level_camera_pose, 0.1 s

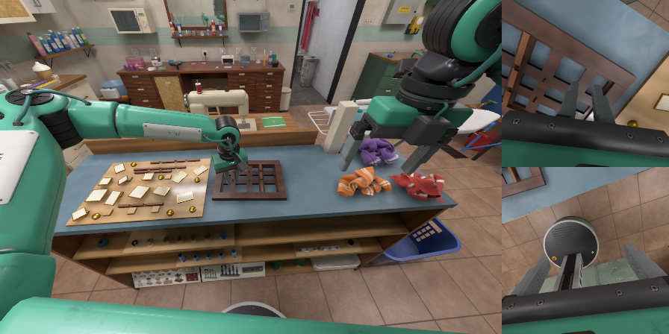R 238 217 232, 0 100 0, 100 0 -6, 110. L -69 464 418, 1 100 1, -94 1 -35, 21. Base. Camera 531, 0 69 72, 100 0 0
R560554308500600500600500494110 L483616355501600501406501465021 B500500500

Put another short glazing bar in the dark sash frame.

L470615352500600500414500450021
